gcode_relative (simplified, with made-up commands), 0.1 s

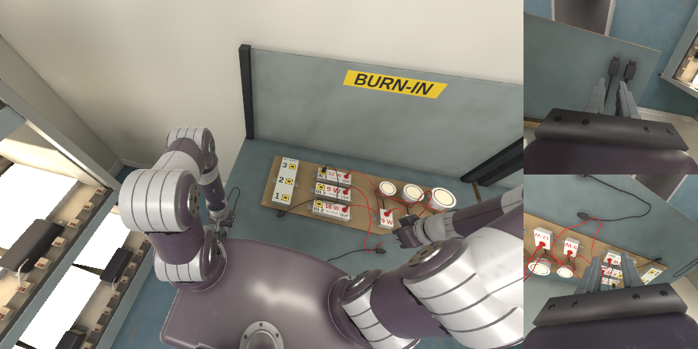R 287 -326 262, 17 13 -98, -58 82 1, 36. L 236 239 56, -10 0 -99, -6 100 0, 24. Base. Camera 7 17 896, 52 14 -84, 25 -97 0

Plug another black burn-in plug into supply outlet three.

T2 G91 G1 X-1.4 Y0.3 Z-1.0 A-1.1 B1.8 C0.2 S23.5
